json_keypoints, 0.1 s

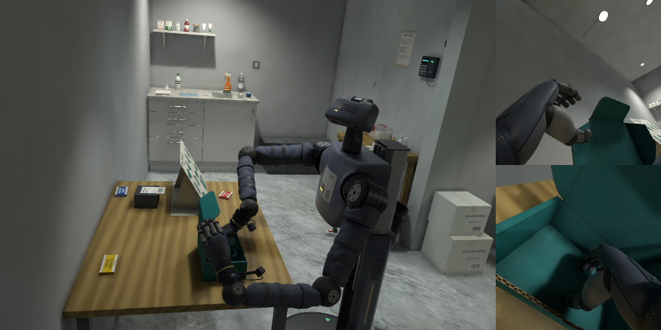R 517 18 17, 0 0 -100, 99 16 0, 60, tips 14 10 124, 21 86 125, 4 84 125, -12 88 121, -27 89 109. L 571 191 226, 28 -96 -5, -19 -1 -98, 60, tips 15 -9 124, 21 -85 126, 4 -84 125, -13 -85 122, -28 -87 109. Base. Camera 654 1284 861, -16 -93 -34, -99 14 8
{"right": {"points": [516.9, 17.7, 136.9, 477.9, 11.2, 16.8, 556.6, 24.2, 17.0], "thumb": [14.2, 10.3, 124.0], "index": [20.7, 86.0, 125.1], "middle": [3.8, 84.1, 124.7], "ring": [-12.3, 88.2, 121.2], "little": [-27.0, 88.5, 109.4]}, "left": {"points": [537.6, 306.0, 231.9, 563.3, 190.7, 186.6, 578.7, 191.1, 265.4], "thumb": [14.7, -9.3, 124.5], "index": [21.1, -84.6, 125.7], "middle": [4.2, -84.5, 124.9], "ring": [-12.6, -84.8, 121.6], "little": [-27.6, -86.8, 109.0]}, "base": [0.0, 0.0, 0.000]}

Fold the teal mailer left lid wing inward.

{"right": {"points": [515.0, 16.0, 121.6, 473.5, 8.4, 1.7, 556.5, 22.1, 1.5], "thumb": [15.3, 7.5, 124.6], "index": [21.6, 86.5, 125.3], "middle": [3.7, 86.3, 125.3], "ring": [-12.2, 88.3, 121.2], "little": [-27.3, 90.2, 109.5]}, "left": {"points": [539.1, 319.2, 229.6, 560.3, 204.8, 179.7, 589.1, 205.8, 254.9], "thumb": [14.5, -8.9, 124.0], "index": [20.7, -84.7, 125.0], "middle": [4.2, -84.7, 124.9], "ring": [-12.5, -85.4, 121.6], "little": [-27.4, -86.6, 109.0]}}
